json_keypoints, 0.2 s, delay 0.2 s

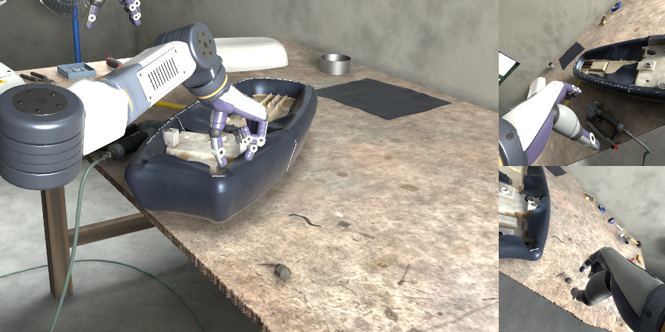R 547 -356 231, 0 0 -100, 100 3 0, 23, tips 15 20 124, 16 72 125, 6 44 73, -10 40 65, -21 39 59. L 588 264 342, 0 0 -100, -100 0 0, 96, tips 15 12 123, 21 -106 124, 4 -106 125, -13 -107 122, -28 -104 102. Base. Camera -43 -1311 677, 50 78 -38, 84 -54 2
{"right": {"points": [547.8, -356.1, 351.1, 526.0, -356.3, 231.2, 568.8, -354.9, 231.1], "thumb": [15.5, 19.8, 124.1], "index": [15.8, 71.6, 125.0], "middle": [6.1, 43.7, 73.4], "ring": [-9.6, 40.2, 65.4], "little": [-21.2, 39.1, 59.1]}, "left": {"points": [588.3, 264.4, 462.0, 530.4, 264.4, 341.9, 646.4, 264.2, 342.1], "thumb": [15.1, 12.0, 123.1], "index": [21.1, -105.6, 124.2], "middle": [4.0, -106.2, 125.3], "ring": [-12.6, -106.9, 121.5], "little": [-28.2, -104.4, 102.2]}, "base": [0.0, 0.0, 0.000]}

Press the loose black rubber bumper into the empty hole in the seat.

{"right": {"points": [597.0, -391.9, 270.9, 572.2, -393.3, 150.9, 621.9, -390.8, 150.9], "thumb": [15.1, 15.9, 124.3], "index": [14.5, 77.1, 125.3], "middle": [6.1, 43.7, 74.7], "ring": [-9.7, 40.2, 66.7], "little": [-20.7, 39.3, 59.4]}, "left": {"points": [584.1, 291.6, 462.4, 526.1, 291.6, 342.4, 642.1, 291.6, 342.4]}, "base": [0.0, -0.1, 0.000]}
